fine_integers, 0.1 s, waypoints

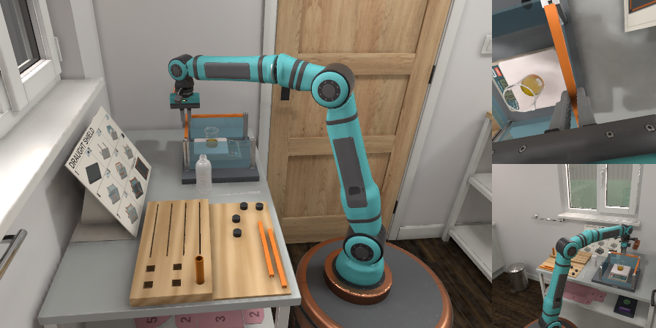R 806 -62 958, 0 0 -100, 90 43 -1, 11. Base. Camera 154 1159 1572, 27 -82 -50, -95 -33 2
80585,-6171,95810,-16733,-26562,78,1099,0,0,0

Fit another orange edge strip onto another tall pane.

80638,-6203,95050,-16735,-26566,77,0,-21,10,-1
